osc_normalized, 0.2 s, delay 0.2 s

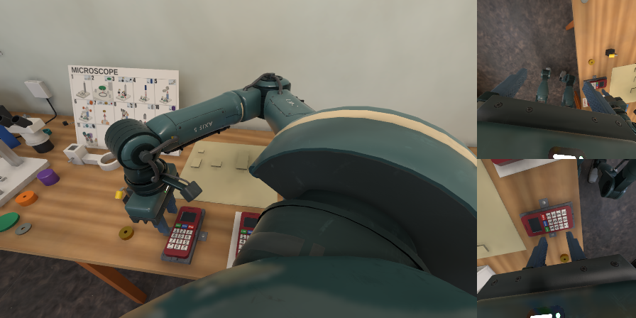R 330 -177 894, 0 0 -100, -44 90 0, 38. L 471 96 1120, 0 0 -100, 0 -100 0, 110. Base. Head -57 43. Camera 75 -69 1286, 40 -61 -68, -84 -55 0

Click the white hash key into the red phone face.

[0.031, -0.008, 0.029, 0.000, 0.000, 0.000, -0.46, 0.000, 0.000, 0.000, 0.000, 0.000, 0.000, -1.00, 0.000, 0.000, 0.000, 0.000, 0.000]
